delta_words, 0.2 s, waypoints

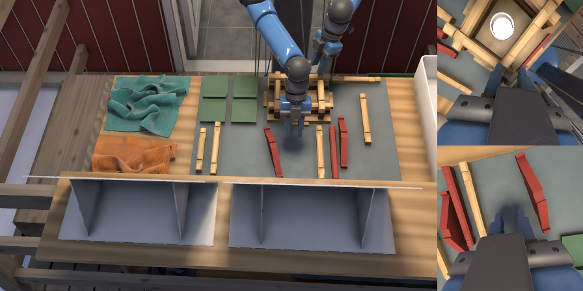R 154 1270 917, -3 93 -35, -100 -1 8, 30. L 257 1228 1163, -23 97 -10, -40 0 92, 32. Base. Camera 1366, -6 82 57, 100 7 0

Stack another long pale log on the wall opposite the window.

R right 51 down 10 near 7 tipaway 0 L right 8 up 1 away 5 ccw 14 B500500500
